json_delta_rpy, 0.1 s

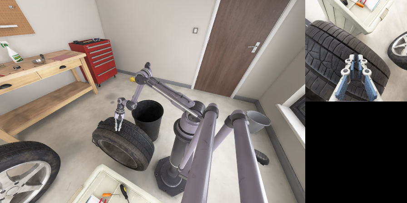R 508 80 688, -3 50 -87, 77 56 30, 8. Camera 37 403 1396, 33 -69 -64, -90 -43 0

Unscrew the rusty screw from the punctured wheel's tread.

{"arm": {"position": {"x": -0.2, "y": -0.6, "z": -1.0}, "grip": 0.09}}
